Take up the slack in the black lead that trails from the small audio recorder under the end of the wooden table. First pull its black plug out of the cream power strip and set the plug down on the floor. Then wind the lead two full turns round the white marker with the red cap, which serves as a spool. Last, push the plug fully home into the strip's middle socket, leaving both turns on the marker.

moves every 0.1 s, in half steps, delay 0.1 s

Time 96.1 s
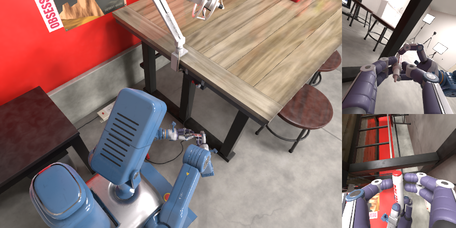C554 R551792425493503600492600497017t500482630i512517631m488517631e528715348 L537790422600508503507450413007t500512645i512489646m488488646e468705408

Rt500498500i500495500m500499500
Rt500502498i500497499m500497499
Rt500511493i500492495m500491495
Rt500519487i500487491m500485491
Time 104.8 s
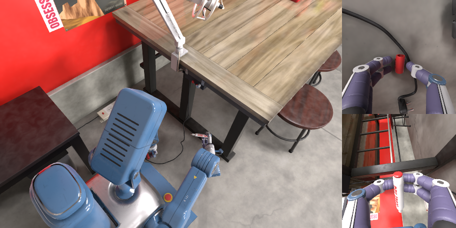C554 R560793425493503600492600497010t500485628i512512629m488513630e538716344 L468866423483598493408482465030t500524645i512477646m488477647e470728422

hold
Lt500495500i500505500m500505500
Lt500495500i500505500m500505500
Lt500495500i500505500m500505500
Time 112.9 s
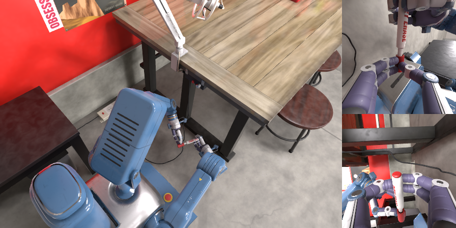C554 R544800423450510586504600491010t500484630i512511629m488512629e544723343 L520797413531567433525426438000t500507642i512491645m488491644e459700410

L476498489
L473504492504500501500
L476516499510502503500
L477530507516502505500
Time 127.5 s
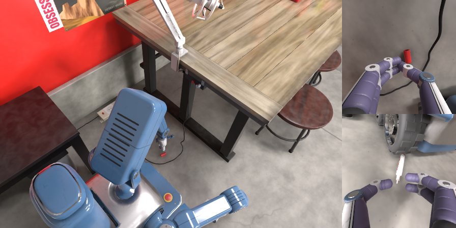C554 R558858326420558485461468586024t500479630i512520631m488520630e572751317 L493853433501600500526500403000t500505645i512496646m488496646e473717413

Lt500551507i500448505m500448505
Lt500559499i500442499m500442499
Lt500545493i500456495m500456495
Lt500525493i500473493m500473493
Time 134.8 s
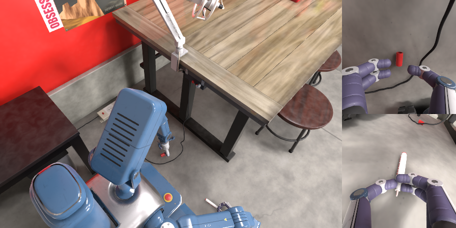C554 R583868336437557553542468585001t500488630i512503628m488509631e577766299 L495856427500600500549500413031t500525630i512477631m488477630e479720408

R518498503500526500500
R516496505500524500500
R513496503500520500500
R509498502500514500500
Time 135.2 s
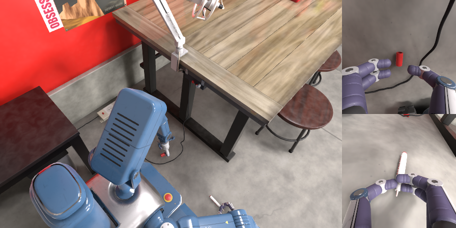C554 R588868337449557564557467575001t500488630i512503628m488509631e578764295 L495856427500600500549500413031t500525630i512477631m488477630e479720408

R506498502500510500500
hold
hold
hold
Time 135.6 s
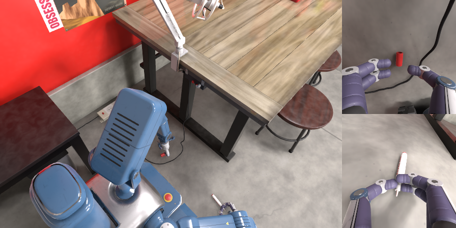C554 R589869338453557568563468571001t500488630i512503628m488509631e578763294 L495856427500600500549500413031t500525630i512477631m488477630e479720408

R498498499t500502499m500496498 L498504496
R498500499t500500499m500499500 L498510496
Rt500498500i500502500m500502500 L498514496
Rt500495500i500505500m500505500 L498518496
Rt500489501i500514501m500511499 L498522496
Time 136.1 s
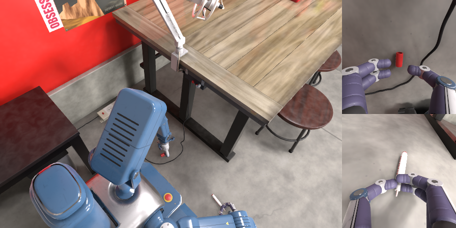C554 R589869338453557568563468571002t500487629i512503628m488510631e578763294 L495859427500600500549500413031t500525630i512477631m488477630e479722409

Rt500483501i500518502m500514499 L496526495
Rt500482501i500515502m500510499 L498524496
R497498498t500484502i500510502 L496526495500498500500
R497490498t500488502m500502500 L498524496
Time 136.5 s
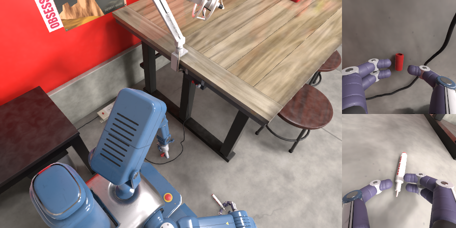C554 R590868338453557567563468571026t500477629i512519630m488522630e578763294 L495864427500600500549500413031t500525630i512477631m488477630e480726410

R497478498500502500500 L498524496
R496466502495504496500t500497499 L498518496
R495464506489506494500t500507499 L498514496
R493476509479508491500t500509499 L500510497
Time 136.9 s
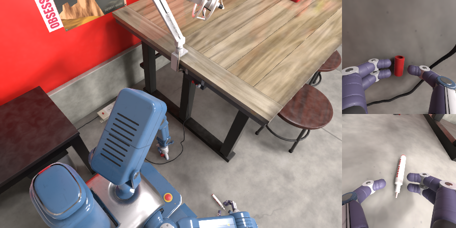C554 R589865338455559567563468571041t500465631i512523631m488524630e579757292 L494869426499600500550500413031t500525630i512477631m488477630e481731411

R489488511471510488500t500508500 L500508497
R488492516468510486500
R488494516468512486500t500502500
R488496516468512486500
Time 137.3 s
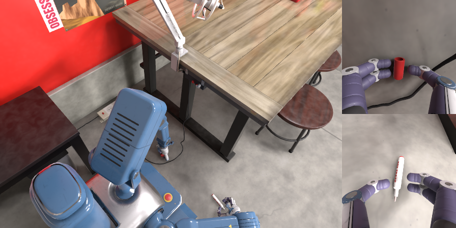C554 R587862341466576556567477571032t500474630i512523631m488524630e578741292 L494871426500600500550500413031t500525630i512477631m488477630e481733412

R488496516470512487500
R488496516467512487500
R488496516467512487500
R488496516468512486500
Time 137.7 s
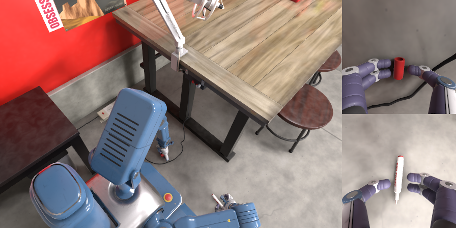C554 R585862343477588541571486569031t500475630i512523631m488524630e576734298 L494871426500600500550500413031t500525630i512477631m488477630e481733412

R488496516468512486500
R487498517468512486500
R487498517470512487500
R489498517470514487500
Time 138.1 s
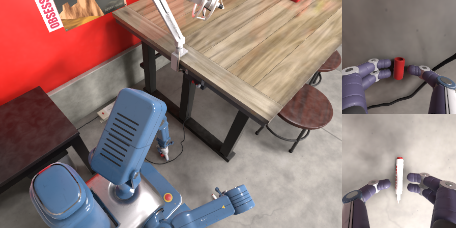C554 R582862347492598518576495565031t500475630i512523631m488524630e567727317 L494871426500600500550500413031t500525630i512477631m488477630e481733412

R491500515473512489500
R490510513481510492500
R490522510489506494500
R491524505
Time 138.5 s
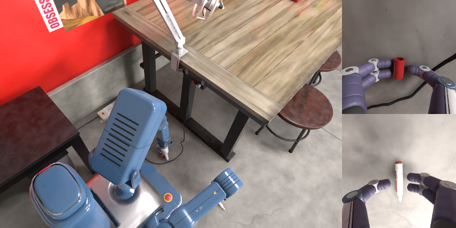C554 R581864350500600501580500560031t500475630i512523631m488524630e560729330 L494871426500600500550500413031t500525630i512477631m488477630e481733412

R494518505498500499500
R496510502
hold
hold
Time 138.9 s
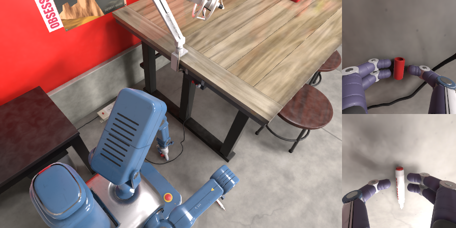C554 R579867351500600500580500560031t500475630i512523631m488524630e560731332 L494871426500600500550500413031t500525630i512477631m488477630e481733412

hold
hold
hold
R501496498
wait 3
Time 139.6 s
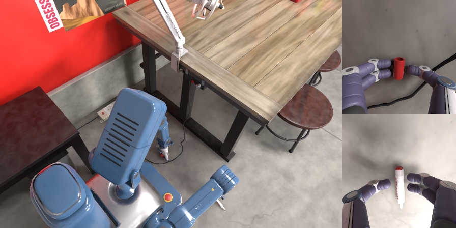C554 R580867351500600500580500560031t500475630i512523631m488524630e560731332 L494871426500600500550500413031t500525630i512477631m488477630e481733412

R500504500
R500512503
R500516503
R500514500
R500506500
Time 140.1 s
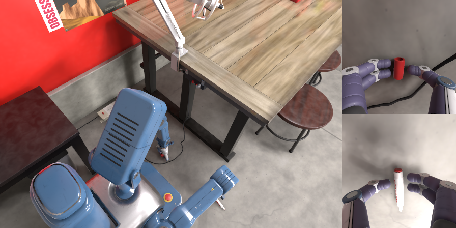C554 R580870352500600500580500560031t500475630i512523631m488524630e560733333 L494871426500600500550500413031t500525630i512477631m488477630e481733412

R498502499
hold
hold
hold
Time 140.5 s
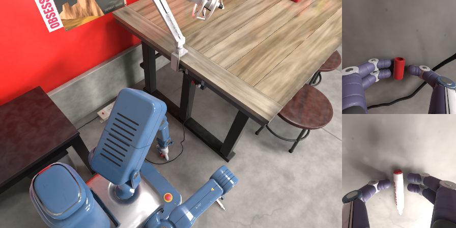C554 R580871352500600500580500560031t500475630i512523631m488524630e560735333 L494871426500600500550500413031t500525630i512477631m488477630e481733412

hold
L500500497
R500500500
L500500497
R498500499
R498500499 L500500497
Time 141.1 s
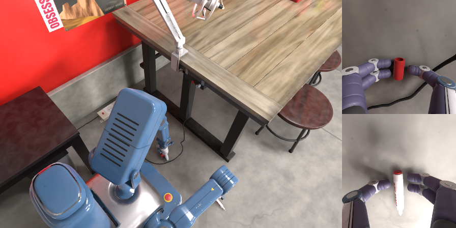C554 R580871352500600500580500560031t500475630i512523631m488524630e560735333 L494871426500600500550500413031t500525630i512477631m488477630e481733412

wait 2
Li500499500
hold
Rt500505500i500495500m500495500 Lt500495500i500505500m500505500
hold
Ri500495500 Lm500505500
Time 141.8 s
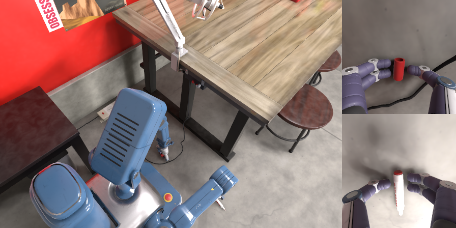C554 R580871352500600500580500560030t500476630i512523631m488523630e560735333 L494872426500600500550500413030t500524630i512477631m488478630e481733412

Rt500503500i500495500m500495500 Lt500497500i500505500m500505500
Rt500502500i500495500m500495500 Lt500497500i500505500m500505500
Rt500503500i500495500m500495500 Li500505500m500505500
Rt500504500i500495500m500495500 Lt500497500i500505500m500505500
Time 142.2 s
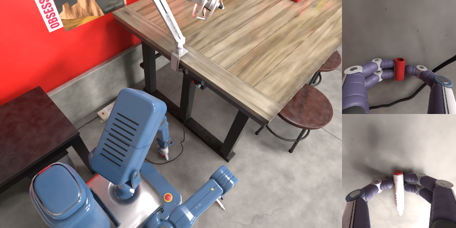C554 R580871352500600500580500560019t500481630i512516631m488517630e560735333 L494872426500600500550500413019t500519630i512483631m488484631e481733412

Rt500501500i500495500m500495500 Lt500500499i500501499m500501499
Rt500501498i500499499m500499499 L500500497t500497497i500503498m500502498
R500500497t500504497i500497498m500498498 Lt500493496i500505497m500504497
Rt500507495i500496496m500496497 Lt500493496i500505497m500505497
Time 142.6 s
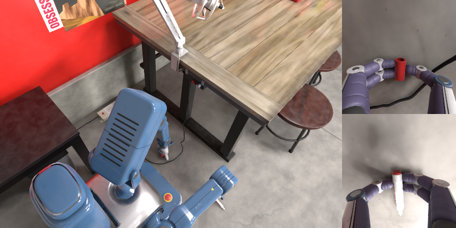C554 R580871352500600500580500560015t500481630i512513631m488513631e560735333 L494872426500600500550500413017t500519629i512485631m488486630e481733412

R500500500t500508496i500495497 Lt500492497i500506498m500506498
R500500500t500508496i500494497m500494497
Rm500494498 Li500506498
R500500497t500507497 L500500497
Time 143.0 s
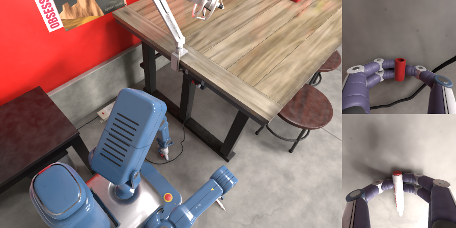C554 R580872352500600500580500560013t500483629i512513630m488513630e560736333 L494872426500600500550500413014t500518629i512486630m488486630e481734412

hold
R498500499
hold
hold
L500498497
hold
L500500497
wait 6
Rt500512494i500489495m500490495 L500498497t500488494i500511495m500510495
Rt500519489i500484491m500484491 L500496497t500481489i500516491m500516491
